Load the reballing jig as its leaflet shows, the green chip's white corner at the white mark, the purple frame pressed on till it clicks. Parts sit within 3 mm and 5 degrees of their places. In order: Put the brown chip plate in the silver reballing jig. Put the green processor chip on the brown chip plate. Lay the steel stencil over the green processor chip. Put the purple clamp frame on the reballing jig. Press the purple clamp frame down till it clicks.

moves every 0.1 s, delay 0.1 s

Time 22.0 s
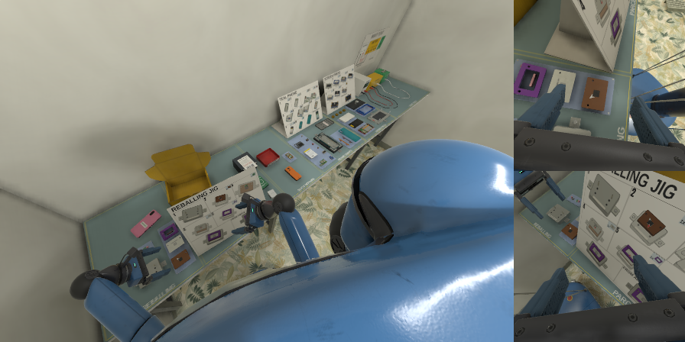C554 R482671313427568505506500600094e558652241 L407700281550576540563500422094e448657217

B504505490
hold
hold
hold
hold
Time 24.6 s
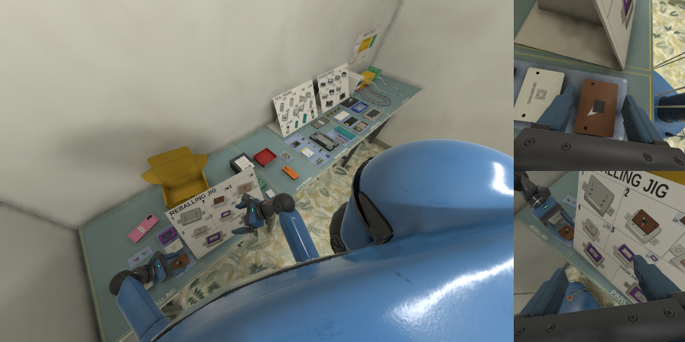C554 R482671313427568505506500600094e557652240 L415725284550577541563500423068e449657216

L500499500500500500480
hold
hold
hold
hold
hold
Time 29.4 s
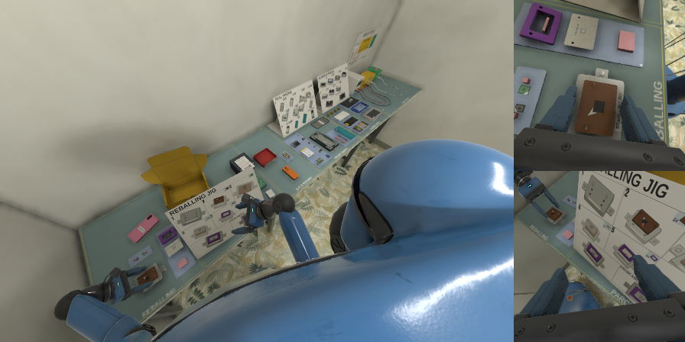C554 R482671313427568505506500600094e557652241 L384721269549577541564500423063e429655223

L485487518490500512500
L480493524489500514500
L477499526488500514470
L476502526488500514500
L477506525488500514500
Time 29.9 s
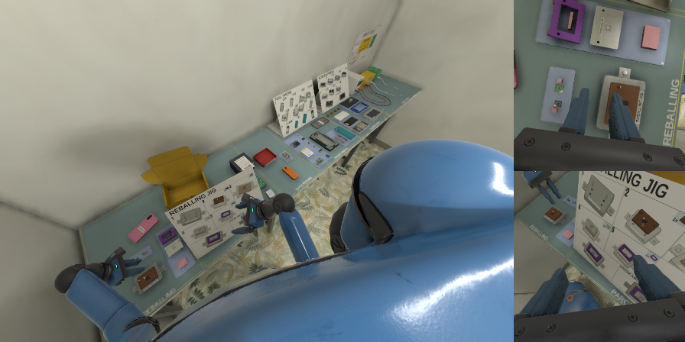C554 R482671313427568505506500600094e557652241 L375715279530592524564500423024e427654228

L479510523489500515500
L483516518490500514500
L487520512491500512500
L492518506493500509500
L496514502496500505500
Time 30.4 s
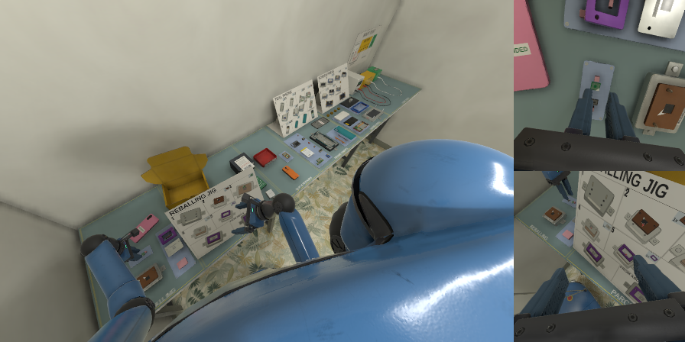C554 R482671313427568505506500600094e557652240 L364723290505600504564500423022e422650238

L499507500
L500502499500500501500
hold
hold
L501502501500502500500
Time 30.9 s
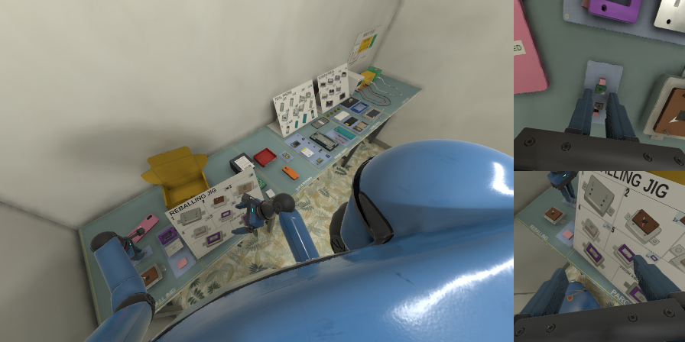C554 R482671313427568505506500600094e557652241 L363726291500600500564500423022e422650240

L502505501500503500500
L501506501500503500500
L500505501500503500500
hold
hold
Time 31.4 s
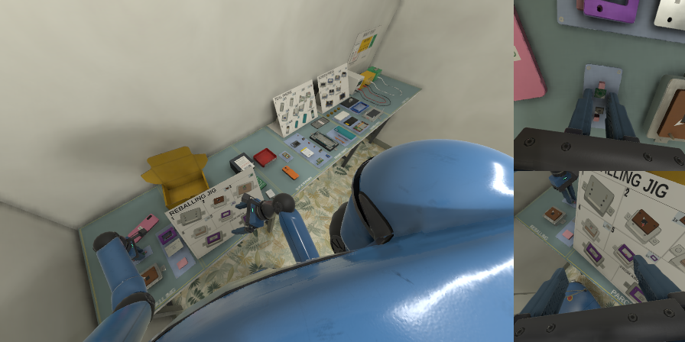C554 R482671313427568505506500600094e557652240 L364729291500600500560500420022e422649240

L501500499500500500496
hold
L500500500
hold
hold
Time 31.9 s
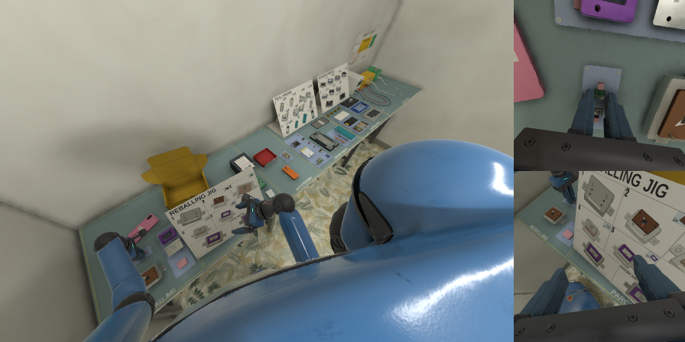C554 R482671313427568505506500600094e557652241 L364729291500600500560500420018e422649240

L500501500
L500502500
L500502500
hold
L502501498500499500500
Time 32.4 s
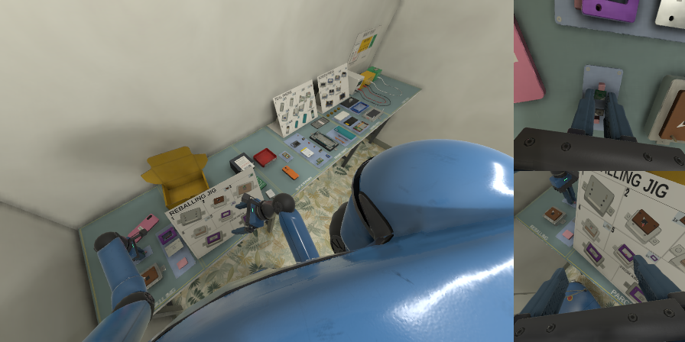C554 R482671313427568505506500600094e557652240 L364730291500600500560500420018e422649241

L504500495500497500500
L505500494500497500500
L504500495500497500500
L504500495500497500500
L504500495
